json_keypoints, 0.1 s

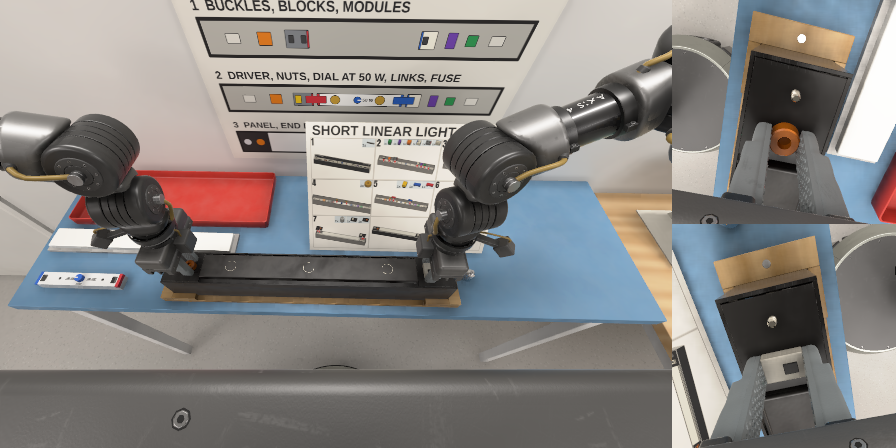R 364 -189 951, 0 0 -100, -100 3 0, 29. L 375 299 951, 0 0 -100, 100 -3 0, 20. Base. Head 0 57. Camera 120 0 1498, 54 0 -84, 0 -100 0
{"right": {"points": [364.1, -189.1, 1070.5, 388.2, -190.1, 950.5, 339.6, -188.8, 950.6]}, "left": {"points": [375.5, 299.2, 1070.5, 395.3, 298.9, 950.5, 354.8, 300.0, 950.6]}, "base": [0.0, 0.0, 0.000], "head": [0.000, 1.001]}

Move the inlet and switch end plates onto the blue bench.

{"right": {"points": [364.1, -190.1, 1086.4, 383.4, -190.9, 966.4, 344.7, -189.8, 966.4]}, "left": {"points": [375.5, 299.3, 1083.4, 391.2, 299.1, 963.3, 359.2, 300.0, 963.4]}, "base": [0.2, 0.0, 0.000]}
